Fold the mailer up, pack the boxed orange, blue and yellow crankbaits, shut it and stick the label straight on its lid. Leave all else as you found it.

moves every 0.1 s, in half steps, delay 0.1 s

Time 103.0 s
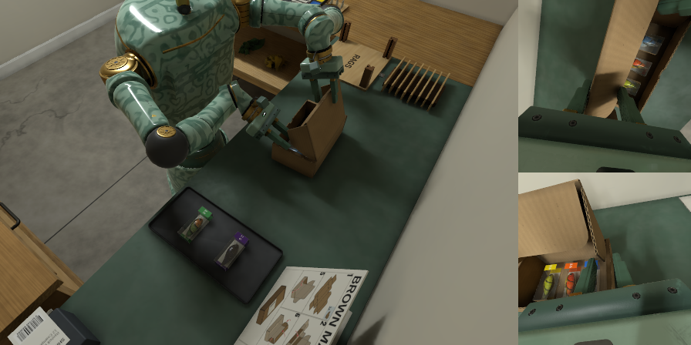C556 R521675392576552461455500411028e445629349 L553665422527592472418537543045e558643500

R465444453521504532500 L495510503502502495500
R498420479522506529500 L488520508503504492500
R522414516523500527500 L484530517502502490500
R533428544524494521500 L480536522500500491500
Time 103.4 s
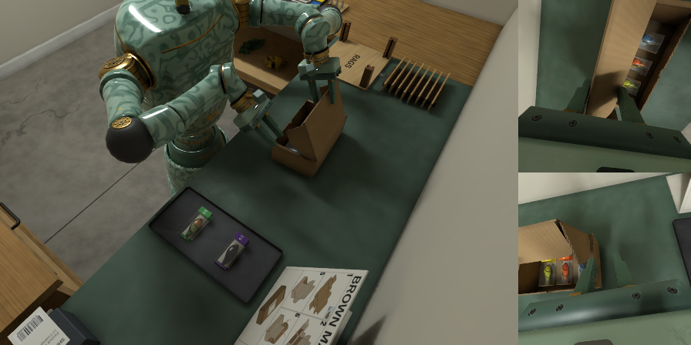C556 R515662385561573469452503412028e436617348 L551667423531591473420540545046e558644502

R543462561525492519500 L479538520500500491500
R552498570527490518500 L481540516501500493500
R561530566528490515500 L487542514501498493500
R563552553527492513500 L490542512501498493500
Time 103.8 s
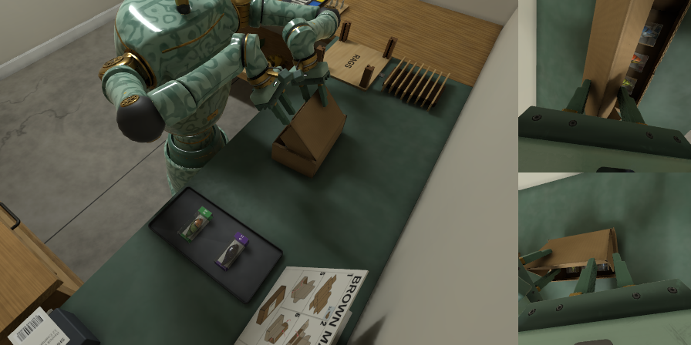C556 R525656398551585489457514411028e448616354 L547675427537589472423546545046e558647504

R542564530517494507500 L493540508499500494500e497532504
R514568511505498502500 L495534507500500496500e497532504
R500558500 L497520504501500497500
R497538499 L498508501
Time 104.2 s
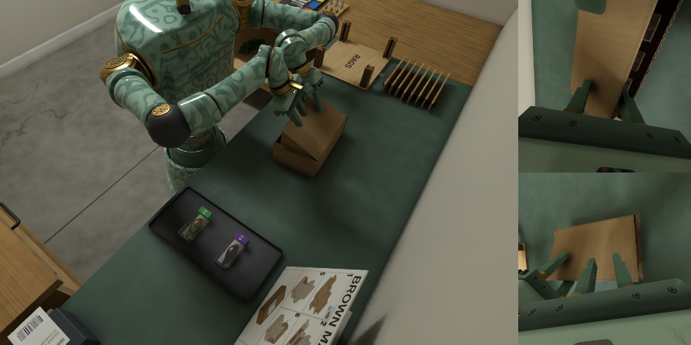C556 R533670404547588499459521411028e454625356 L545681428542586472426551544046e558652504

R498520501
R500508500
hold
hold
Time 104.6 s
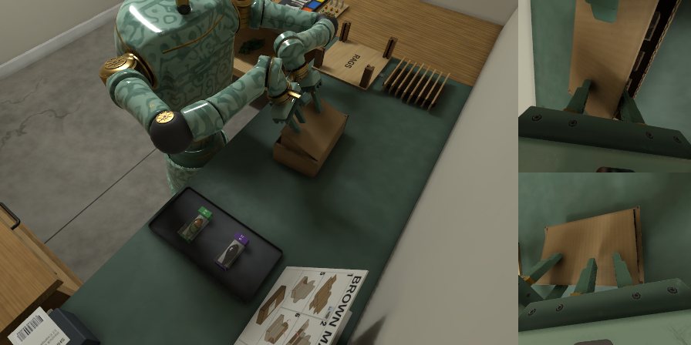C556 R533674404547588499459521411028e454627355 L545682428543586472426551544046e558653504

R503500501500502500500 L488480508501500502517
R506504504501504502500 L479454515
R503506505502504504500 L480428517500500504500
R497514504505502504500 L489416517498500510500
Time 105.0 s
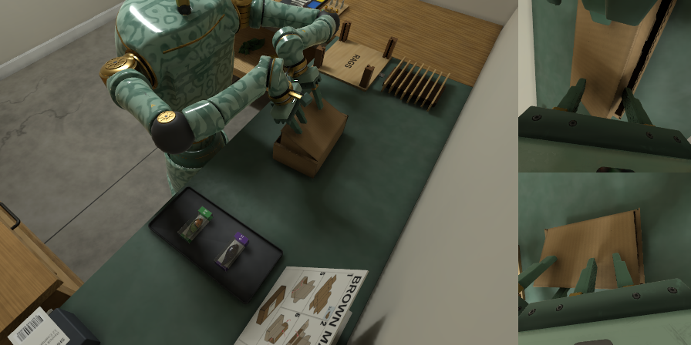C556 R534674404547589498457521412028e455627356 L542676430542587472426550545063e559643504

R495526503507500510500 L509442513497502520500
R493538504511500512500 L528476510495504530500e502530539
R496544505509500513500 L541498510495506534500e500550545
R496540502508500512500 L544504511495506534500
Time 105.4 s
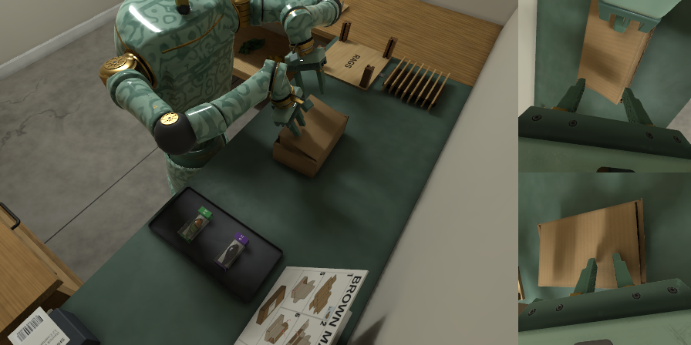C556 R532680405540592503455523413028e456631356 L546666433526592469419538545063e559645512

R498528501506500508500 L541502510495506534500
R497512499505500506500 L540502509495504534500
R496472493504494503500 L541502510495504534500
R494436488501486502500 L539502509494506532500
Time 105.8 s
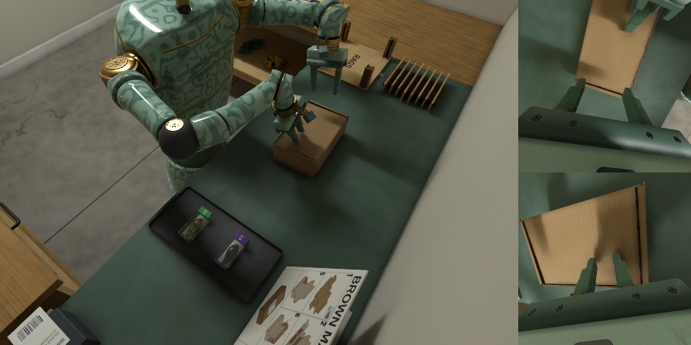C556 R532684405534594508455524414028e456632356 L555667435500594466414517547063e558650518

R489428479501476502500 L523500506495504521500
R485446470503470501500
R483460466503466501500
R482462464504466503500
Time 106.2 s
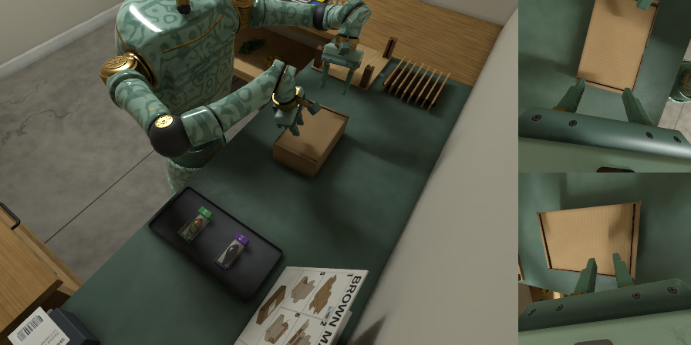C556 R530671399532594515471525408028e451629353 L559667436487592463413508549063e558652519

R483462466504466503500
R484466468501468502500
R490480480501480502500
hold
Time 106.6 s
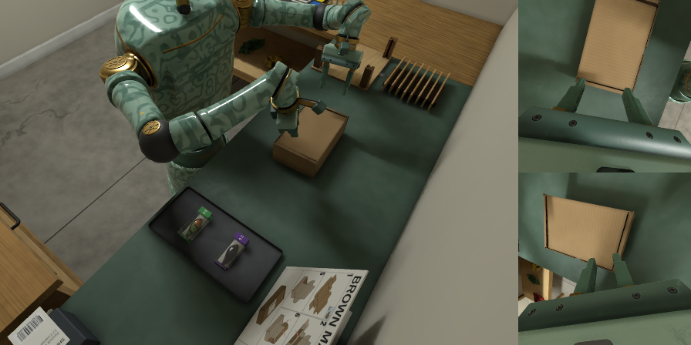C556 R526664392526594524494526404028e448629351 L559667436487592463413508549063e558652519

hold
hold
R461500473492496497500 L498498501
R423500443484490495500
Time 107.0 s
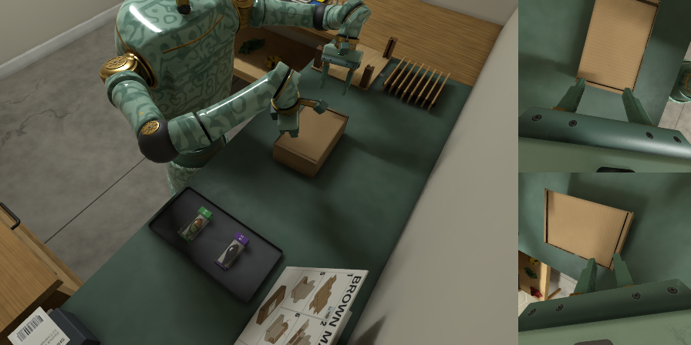C556 R526664392525594524495526404028e445629349 L559667436488592463413508549063e558652519

R406498431482488496500
R406500431480486497500
R408500435480486497500
R407500433480486497500
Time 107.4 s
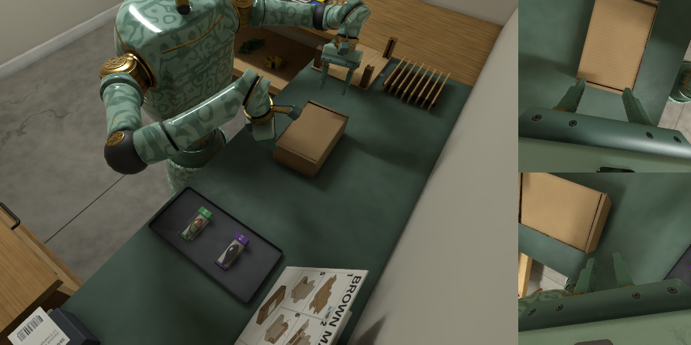C556 R506664377527595513505512401028e425629341 L559667436487592463413508549063e558652519

R409500432480486497500
R409500432481486498500
R409502432481488498500
R409500432480488497500
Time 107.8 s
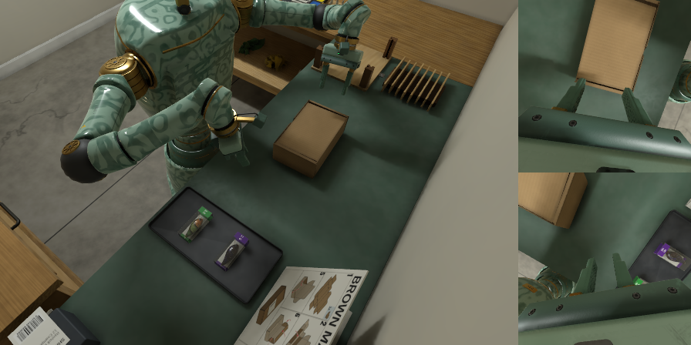C556 R487664362529596502515498401028e402632339 L559667436487592463413508549063e558652519

R410500434480486497500
R410500434480486497500
R410500434480488497500
R409500432480488497500
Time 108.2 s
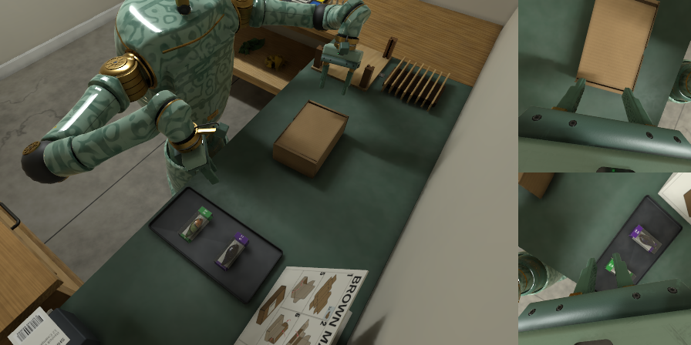C556 R468664348533594491524483405028e379636343 L559667436487592463413508549063e558652519

R410500434482486496500
R412502433482486496500
R412502433480488497500
R412500433480488497500
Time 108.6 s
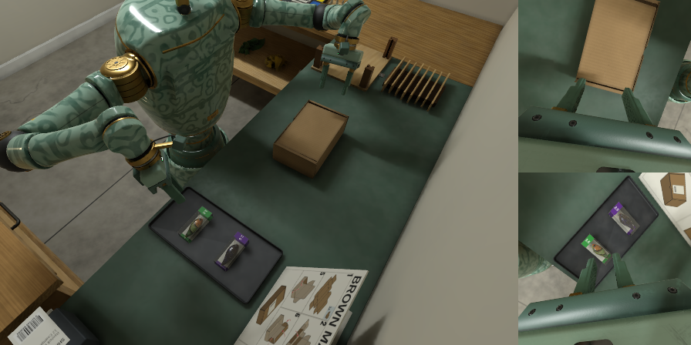C556 R448665333537591482533469411028e358638355 L559667436487592463413508549063e558652519

R413500435480486497500e433514561
R413502435480486497500e444520558
R413502435481488494500e454524555
R412502433479488495500
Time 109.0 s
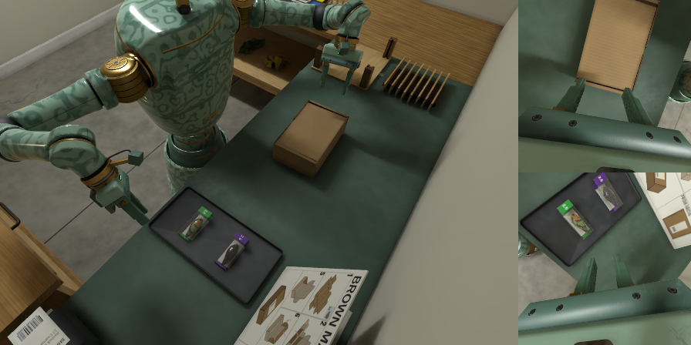C556 R429665319542587473540456420028e345642368 L559667436488592463413508549063e558652519

R413504435480486497500
R414502434480486497500
R414502434479488495500e488532524
R413502435480488497500
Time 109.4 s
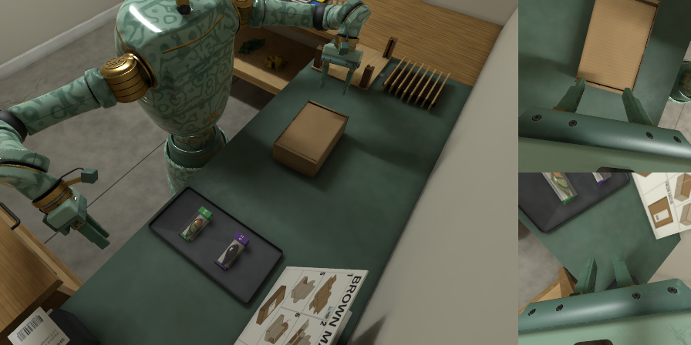C556 R410666304548581466546444431028e340648376 L559667436488592463413508549063e558652519

R413502435480488497500
R413502435480488497500
R414502436480486497500e511522490 Le498500501
R415502435480486497500e517522480
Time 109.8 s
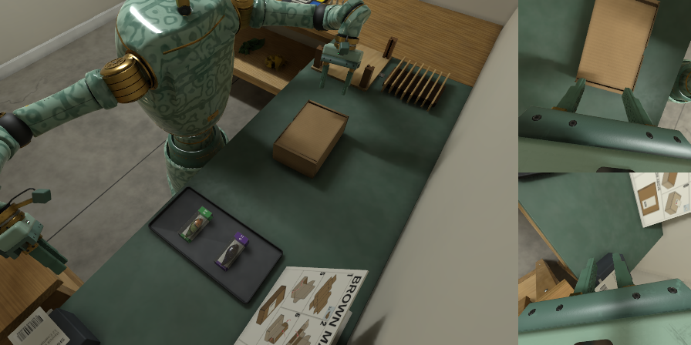C556 R391667290555574460550433444028e341652376 L559667436488592463413508549063e558652519

R416504433479488495500
R418510436480488497500
R433538449484490499500
R455562465488494499500
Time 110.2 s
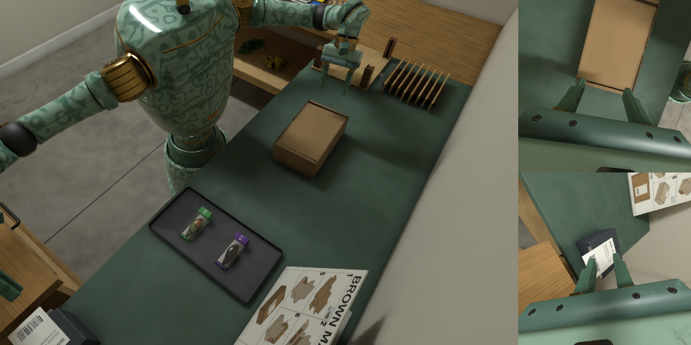C556 R373669277561566456552425459028e345653370 L559667436488592463413508549063e558652519

R477546481
hold
hold
R501498502
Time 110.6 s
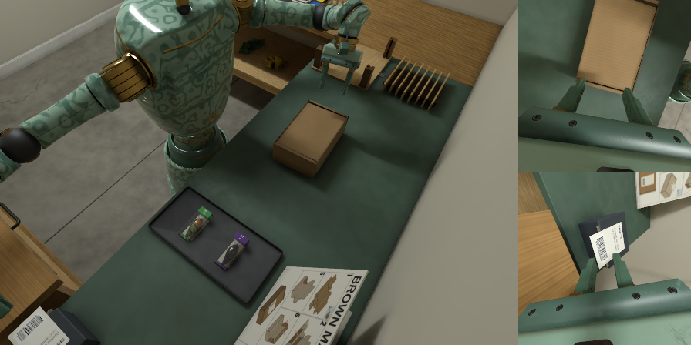C556 R369677273562564455552423463028e347655368 L559667436488592463413508549063e558652519

R502506499
R508534494
R516556487
R524544481
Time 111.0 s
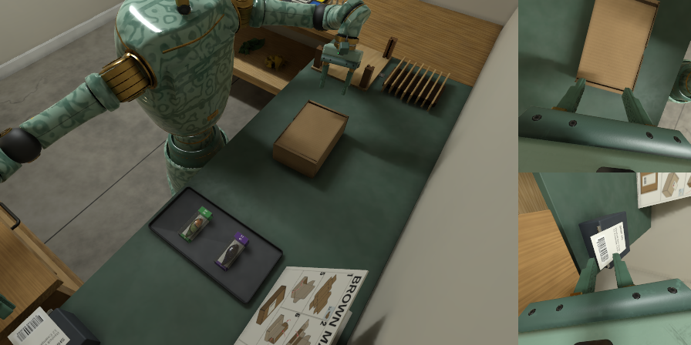C556 R370682273562564455552423463028e347656368 L559667436488592463413508549063e558652519

R528516479
R521492485
R512482492
R505486497
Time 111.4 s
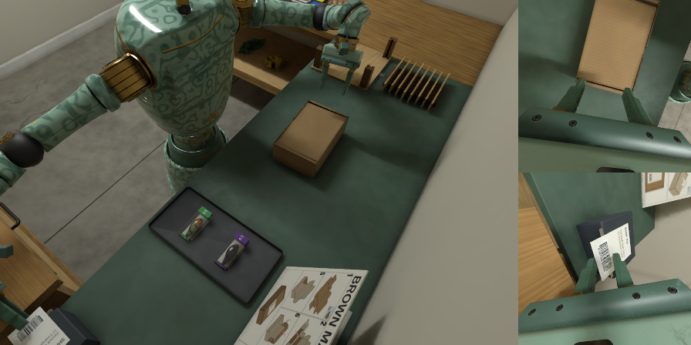C556 R375685269562564455552423463028e350655365 L559667436488592463413508549063e558652519

R502494499
hold
hold
R498498501500500500472 L499498503500502500460
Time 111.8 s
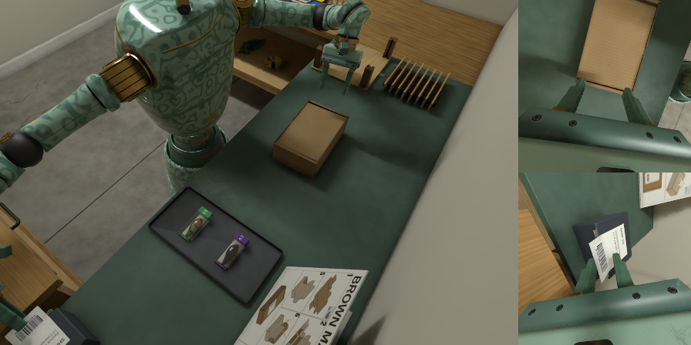C556 R375684268562564455552423463028e350654365 L559667436488592463413508549063e558652519

R500496500 L499498503502504499460
R501476502 L501498502502504499460
R501454502 L500498500500502500469
R503438501
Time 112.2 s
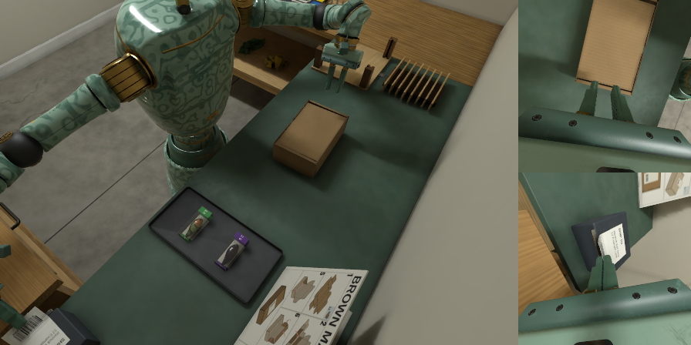C556 R375681268562564455552423463000e350653364 L559667436487593464414508551008e558651519

R508428498
R518420495
R530420501501500502500e512482485
R550442528504500507500e497498499
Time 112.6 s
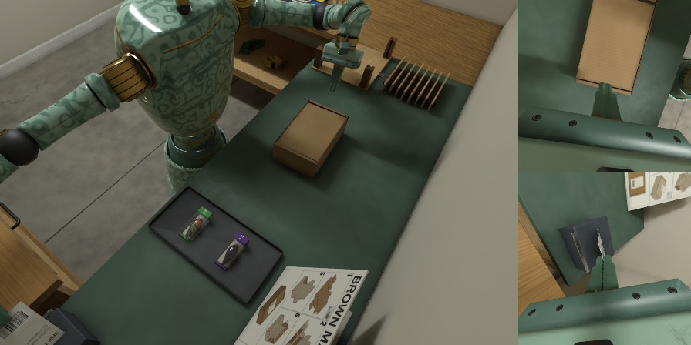C556 R378665268562565455552424462000e352648361 L559667436487592464414508551000e558652519

R567468556508500512500e481510521
R573488573510500515500e476510528
R578498577512498514500e481506523
R581502580512498514500e487496514
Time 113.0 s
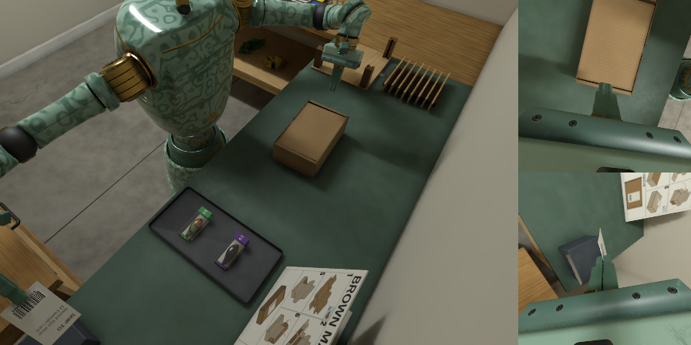C556 R392658279555572459559431458000e347650366 L559667437487592464414508551000e558651519

R579502581513498516500e491492509
R579500579513498516500e499488498
R579502579514498513500e505486488
R579502579514496513500
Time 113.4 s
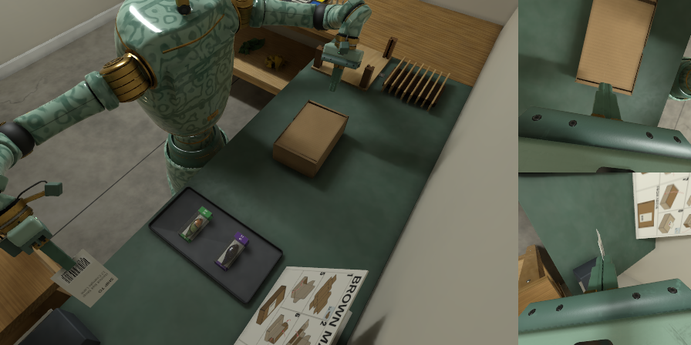C556 R409658296546582465567442453000e347648366 L559667437487592464414508551000e558651519

R579502579513496516500
R579502581513498516500
R579502581512498514500
R579500579512498514500
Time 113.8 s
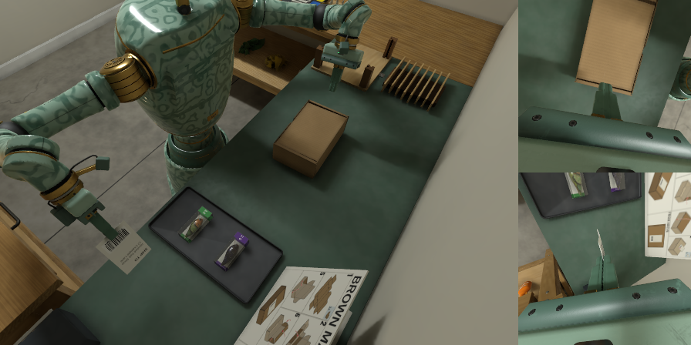C556 R426658313537589472573454449000e352642360 L559667437487592464414508551000e558651519

R579500579511498512500
R579500579509498509500
R579500579508498507500
R579502576
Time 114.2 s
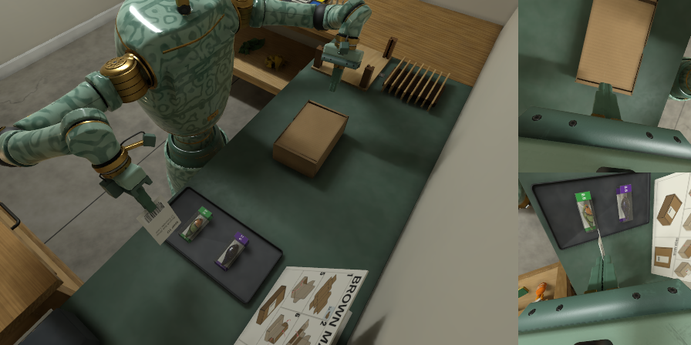C556 R444658329530593478577463448000e365637350 L559667437487592464414508551000e558651519

R578502574e572478461
R578500574e575474466 Le500498500
R579500576498500496500e581472470
R583502574496500493500
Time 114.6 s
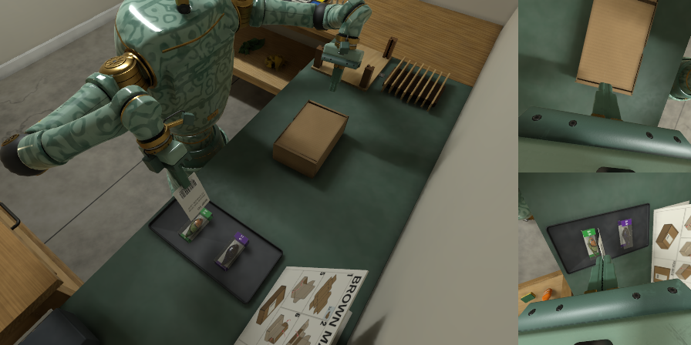C556 R461659345529594479577465447000e381632343 L559667437487592464414508551000e558651519

R585502573495498491500
R582504573494498488500
R583504574492498484500
R584504572491498482500
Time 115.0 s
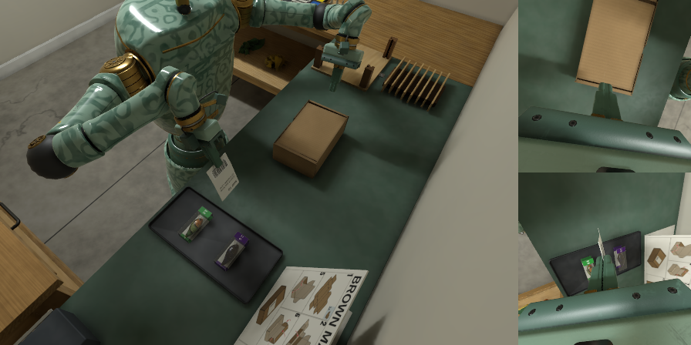C556 R479660361535590475575457450000e402627339 L559667437487592464414508551000e558651519

R584502572490498480500
R584502572488498481500
R584502572488498481500
R587502573488500481500
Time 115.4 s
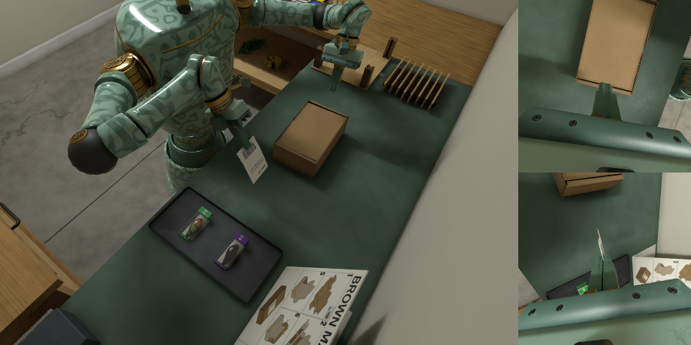C556 R498660377547583468569444455000e426623343 L559667437487592464414508551000e558651519

R586502571488500481500
R586502571487498480500
R584502572489498479500
R584502572490498480500
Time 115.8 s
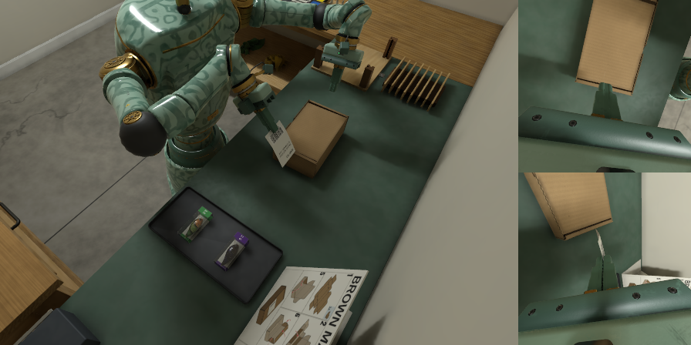C556 R516661392557572461561431461000e449620354 L559667437487592464414508551000e558651519

R586500571488498481500
R586500571488498481500
R579500567488498481500e570518572
R549500542
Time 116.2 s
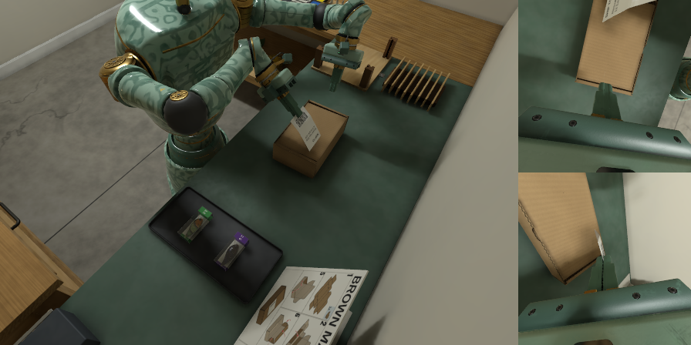C556 R535662408566561456551421467000e467621370 L559667437487592464414508551000e558651519

R517500511497500495500
R501498497
hold
R500502500
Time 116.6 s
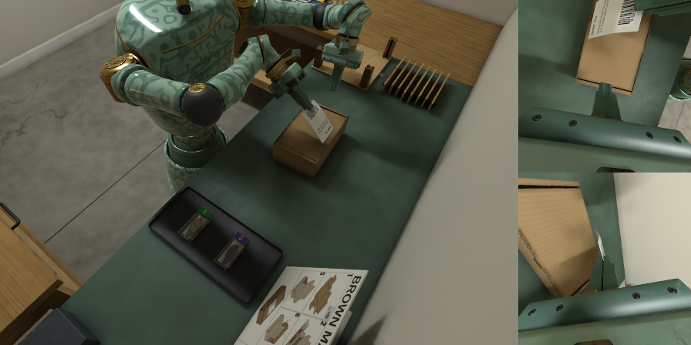C556 R539662411569557455548418469000e469622372 L559667436487592464414508551000e558651519

R500526504
R497548508501502497500 L497502495
R490548512495500491500 L486512464508500498500
R483538511490500485500 L475522430516502496500
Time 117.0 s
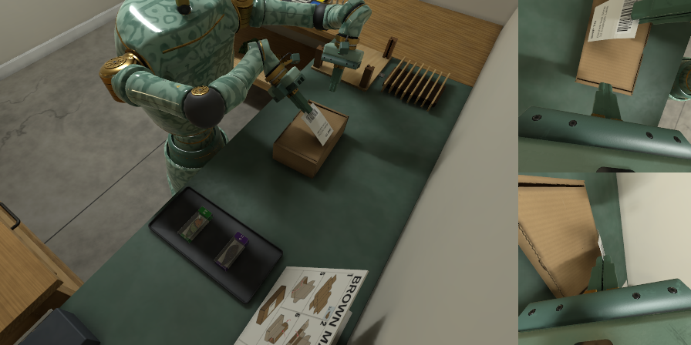C556 R539669413569556455547417469000e471626373 L559667436487593465414508551000e558651516

R480536508488500481500 L469526408518502495500e496494392
R480538510488500481500 L469528408518502495500e487494387
R485540510488500481500 L471528412518502495500e480490391
R487540509488500481500 L471530412517502494500e472490393
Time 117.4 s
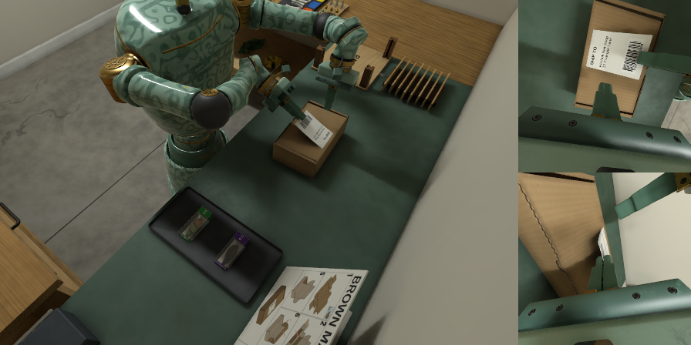C556 R535677415576542450535409477000e474631378 L553673417489597478416502554000e556649492

R491524505492500488500 L473548426513500495500
R497506504 L482562446509500495500
L491554473505500497500
L496534493
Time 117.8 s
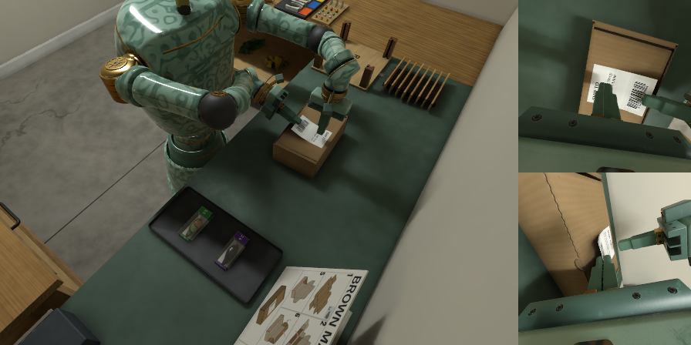C556 R534682416579534449528406481000e476633380 L548684403492599488416500554000e550652478

L498518501
hold
hold
R498500501500500500514
